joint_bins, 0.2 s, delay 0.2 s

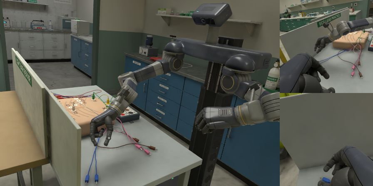R joints 7 69 -75 64 27 -50 106, 685 91 141, 28 65 -71, 92 -40 0, 11, tips 15 28 124, 15 65 125, 7 44 74, -10 40 66, -21 39 59. L joints 83 78 -68 84 128 -88 -28, 416 324 259, -18 -50 -85, -75 63 -21, 11, tips 15 -28 125, 15 -65 126, 7 -43 74, -10 -41 66, -21 -39 60. Torso joints 542. Base. Camera 1004 720 590, -57 -75 -33, -81 57 10

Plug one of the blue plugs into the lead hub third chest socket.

121 120 127 110 118 144 134 31 128 128 128 128 128 128 128 128 128 128 128 128 128 128 128 128 128 128 128 128 128 128 30 128 128 128 128 128 128 128 128 128 128 128 128 128 128 128 128 128 128 128
